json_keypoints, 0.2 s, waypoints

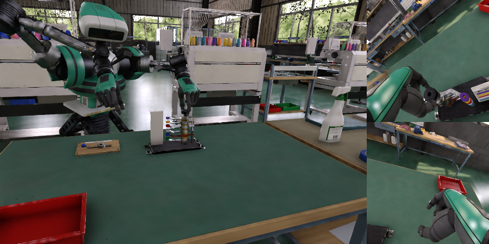R 482 -254 199, 27 22 -94, 61 -79 0, 27, tips 15 18 124, 15 76 125, 6 44 75, -10 40 67, -22 40 60. L 611 -16 167, 0 0 -100, -89 46 0, 15, tips 15 -26 124, 15 -67 125, 7 -44 65, -9 -41 57, -21 -40 52. Base. Camera 1130 -817 428, -52 79 -31, 83 56 3
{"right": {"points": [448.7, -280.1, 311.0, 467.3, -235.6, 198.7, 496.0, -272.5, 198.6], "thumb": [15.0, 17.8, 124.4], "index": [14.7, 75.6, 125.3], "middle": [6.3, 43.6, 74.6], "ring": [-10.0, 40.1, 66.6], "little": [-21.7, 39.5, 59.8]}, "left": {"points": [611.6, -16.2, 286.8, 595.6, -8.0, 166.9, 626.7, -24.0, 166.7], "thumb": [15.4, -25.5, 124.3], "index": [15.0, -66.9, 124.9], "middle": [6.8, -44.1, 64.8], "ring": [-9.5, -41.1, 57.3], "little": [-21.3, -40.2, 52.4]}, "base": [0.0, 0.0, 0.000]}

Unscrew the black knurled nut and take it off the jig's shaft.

{"right": {"points": [448.5, -280.3, 311.0, 467.2, -235.7, 198.7, 495.9, -272.6, 198.6], "thumb": [15.1, 17.7, 124.4], "index": [14.5, 75.8, 125.3], "middle": [6.0, 43.6, 75.0], "ring": [-10.1, 40.4, 66.9], "little": [-21.5, 39.6, 59.8]}, "left": {"points": [612.1, -16.0, 291.1, 602.8, -11.2, 171.1, 620.6, -20.4, 171.0], "thumb": [16.4, -39.3, 121.1], "index": [17.5, -53.9, 121.6], "middle": [6.8, -44.1, 63.1], "ring": [-9.9, -41.4, 56.7], "little": [-21.1, -40.6, 51.2]}, "base": [-0.2, 0.2, 0.000]}
